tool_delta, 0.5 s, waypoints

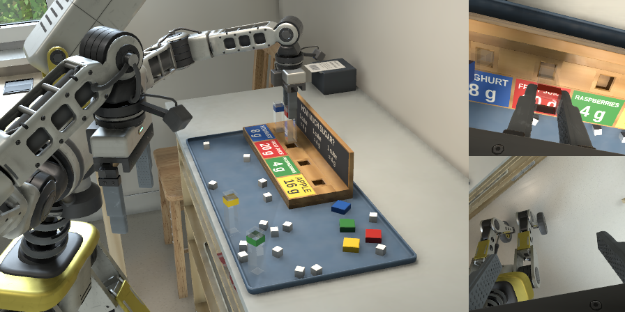R -164 447 777, 0 100 0, -16 0 -99, 110. L 104 648 1535, 0 100 0, 22 0 -97, 24. Base. Camera 1624, -3 45 89, 100 6 0

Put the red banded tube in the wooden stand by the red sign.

L500501511500500500494 B500500500
